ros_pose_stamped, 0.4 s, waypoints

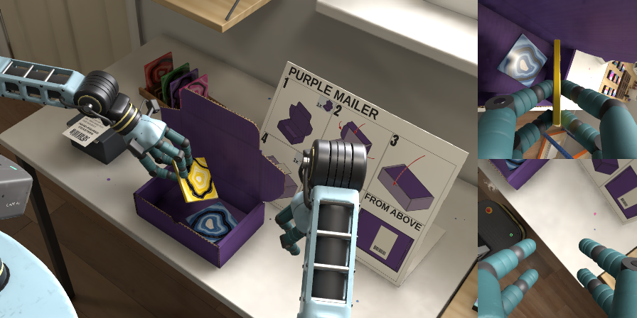R 431 -326 265, 16 20 -97, 77 -64 0, 43, tips 19 -30 131, 19 30 131, -19 30 131, -19 -30 131. L 477 3 172, 31 -62 -72, 31 -65 69, 0, tips 19 7 130, 19 -9 130, -19 -8 130, -19 8 130. Base. Camera -134 -631 1061, 55 45 -70, 63 -78 0
right_pose: {position: {x: 0.4305, y: -0.3258, z: 0.2652}, orientation: {x: -0.899, y: -0.420, z: -0.117, w: 0.054}}
right_gripper: {position: 0.0431}
right_thumb: {thumb_x: 0.0186, thumb_y: -0.0296, thumb_z: 0.1314}
right_index: {index_x: 0.0186, index_y: 0.0298, index_z: 0.1309}
right_middle: {middle_x: -0.0186, middle_y: 0.0298, middle_z: 0.1309}
right_ring: {ring_x: -0.0186, ring_y: -0.0298, ring_z: 0.1309}
left_pose: {position: {x: 0.4768, y: 0.0032, z: 0.1717}, orientation: {x: 0.904, y: 0.208, z: 0.086, w: 0.364}}
left_gripper: {position: 0.0000}
left_thumb: {thumb_x: 0.0188, thumb_y: 0.0075, thumb_z: 0.1298}
left_index: {index_x: 0.0186, index_y: -0.0086, index_z: 0.1304}
left_middle: {middle_x: -0.0186, middle_y: -0.0079, middle_z: 0.1303}
left_ring: {ring_x: -0.0186, ring_y: 0.0082, ring_z: 0.1302}
base: {forward: 0.0000, left: 0.0000, turn_left: 0.000}

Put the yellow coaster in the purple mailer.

right_pose: {position: {x: 0.4304, y: -0.3255, z: 0.2653}, orientation: {x: -0.898, y: -0.420, z: -0.117, w: 0.055}}
right_gripper: {position: 0.0435}
right_thumb: {thumb_x: 0.0186, thumb_y: -0.0298, thumb_z: 0.1314}
right_index: {index_x: 0.0186, index_y: 0.0303, index_z: 0.1316}
right_middle: {middle_x: -0.0186, middle_y: 0.0303, middle_z: 0.1316}
right_ring: {ring_x: -0.0186, ring_y: -0.0304, ring_z: 0.1316}
left_pose: {position: {x: 0.4850, y: -0.0045, z: 0.1452}, orientation: {x: 0.903, y: 0.208, z: 0.086, w: 0.367}}
left_thumb: {thumb_x: 0.0187, thumb_y: -0.0182, thumb_z: 0.1130}
left_index: {index_x: 0.0186, index_y: 0.0298, index_z: 0.0998}
left_middle: {middle_x: -0.0186, middle_y: 0.0288, middle_z: 0.1005}
left_ring: {ring_x: -0.0186, ring_y: -0.0295, ring_z: 0.1003}
base: {forward: 0.0000, left: 0.0001, turn_left: 0.000}
